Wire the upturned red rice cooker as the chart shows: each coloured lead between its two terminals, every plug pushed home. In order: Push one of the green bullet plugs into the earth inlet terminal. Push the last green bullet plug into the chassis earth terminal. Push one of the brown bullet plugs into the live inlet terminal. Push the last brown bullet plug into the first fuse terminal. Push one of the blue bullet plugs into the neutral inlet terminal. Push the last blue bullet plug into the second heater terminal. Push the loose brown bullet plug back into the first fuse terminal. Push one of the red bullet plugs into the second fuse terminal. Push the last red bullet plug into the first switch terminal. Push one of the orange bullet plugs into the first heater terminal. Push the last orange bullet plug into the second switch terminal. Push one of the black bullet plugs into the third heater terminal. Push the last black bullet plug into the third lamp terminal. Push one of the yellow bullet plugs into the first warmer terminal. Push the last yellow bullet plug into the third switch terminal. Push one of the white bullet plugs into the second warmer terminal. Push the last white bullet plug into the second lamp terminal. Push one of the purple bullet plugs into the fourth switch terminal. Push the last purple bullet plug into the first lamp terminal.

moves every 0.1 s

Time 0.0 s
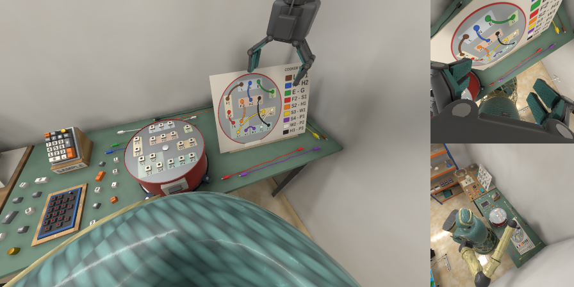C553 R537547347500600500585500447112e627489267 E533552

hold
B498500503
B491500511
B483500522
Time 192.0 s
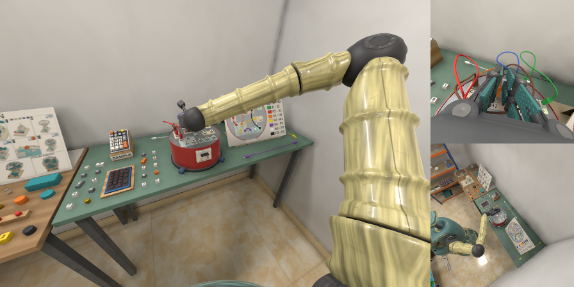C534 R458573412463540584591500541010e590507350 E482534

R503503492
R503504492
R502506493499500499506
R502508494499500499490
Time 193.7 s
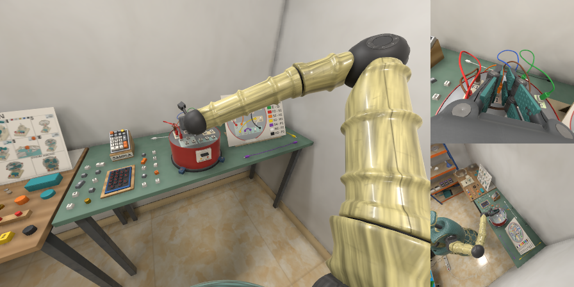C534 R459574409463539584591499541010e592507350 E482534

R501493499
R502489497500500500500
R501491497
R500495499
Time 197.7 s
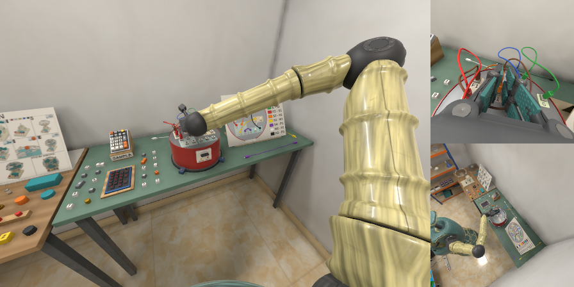C534 R459576409462540584591500541010e591508351 E482534

hold
hold
hold
hold
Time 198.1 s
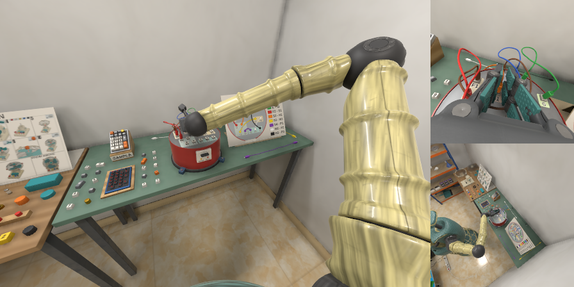C534 R459576409462540584591500541010e591508351 E482534

hold
hold
hold
hold
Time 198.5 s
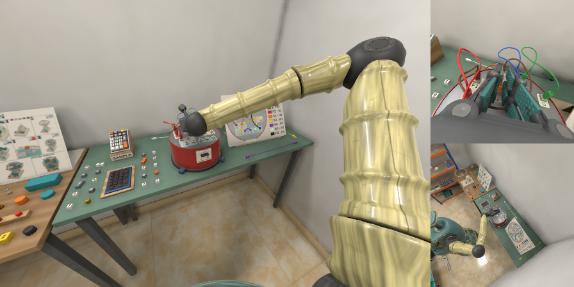C534 R459576409462540584591500541010e591508351 E482534

hold
hold
hold
hold
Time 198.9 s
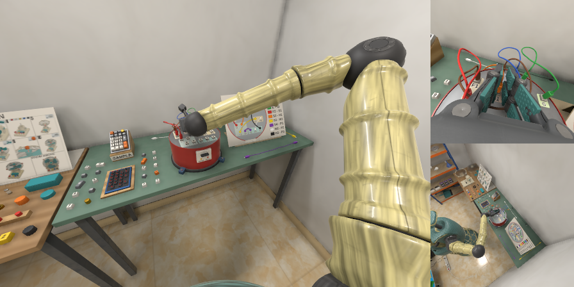C534 R459576409462540584591500541010e591508351 E482534

hold
hold
hold
hold
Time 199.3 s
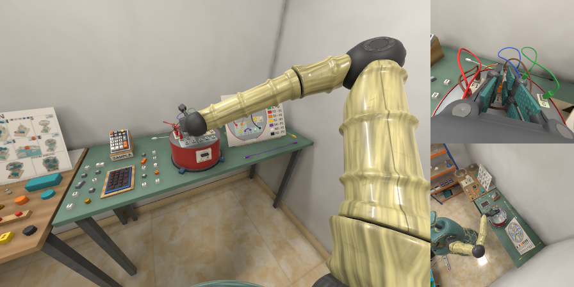C534 R459576409462540584591500541010e591508351 E482534

hold
hold
hold
hold
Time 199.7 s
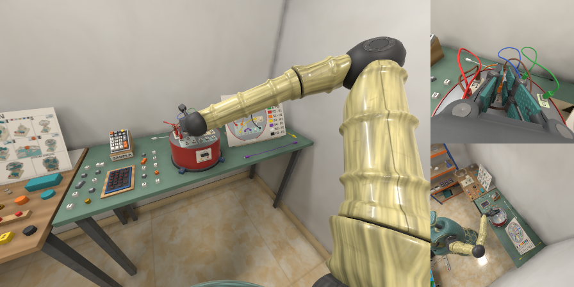C534 R459576409462540584591500541010e591508351 E482534

hold
hold
hold
hold
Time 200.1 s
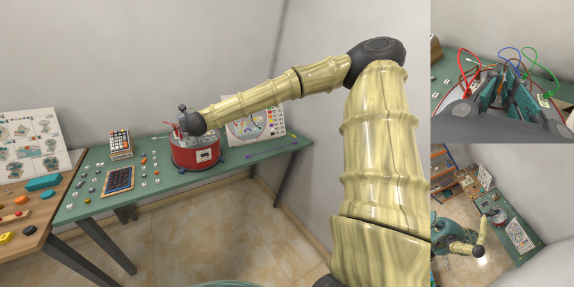C534 R459576409462540584591500541010e591508351 E482534

hold
hold
hold
hold
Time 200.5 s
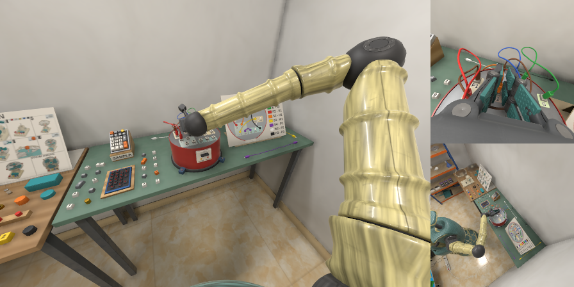C534 R459576409462540584591500541010e591508351 E482534

hold
R500500500500500500500
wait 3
R500500500500500500510
R500500500500500500507
